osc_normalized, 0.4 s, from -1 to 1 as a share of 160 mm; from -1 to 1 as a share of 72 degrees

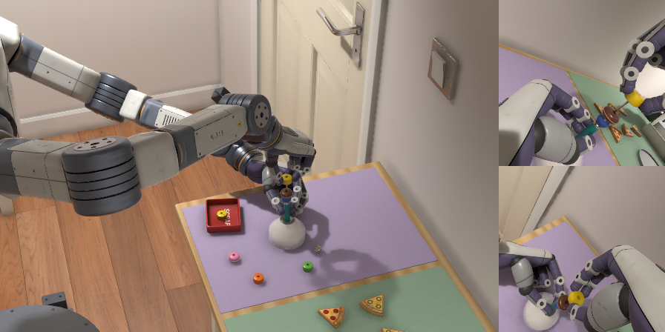R 597 -267 965, 0 0 -100, 95 30 0, 13, tips 15 32 124, 24 60 126, 6 61 126, -10 43 56, -22 42 51. L 602 -263 876, -20 -96 -21, -98 20 -1, 6, tips 15 -35 125, 24 -56 126, 6 -57 125, -10 -43 56, -22 -42 51. Camera 179 -1392 1973, 23 74 -63, 95 -30 -1

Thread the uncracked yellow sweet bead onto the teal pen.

[-0.003, -0.004, -0.060, 0.000, 0.000, 0.000, 0.99, 0.000, 0.000, 0.000, 0.000, 0.000, 0.000, 0.000, 0.000, 0.000, 0.000, 0.000, 0.000, 0.000, 0.000, 0.000, 0.000, 0.000, 0.000, 0.000, 0.000, 0.000, 1.00, 0.000, 0.000, 0.000, 0.000, 0.000, 0.000, 0.000, 0.000, 0.000, 0.000, 0.000, 0.000, 0.000, 0.000, 0.000]
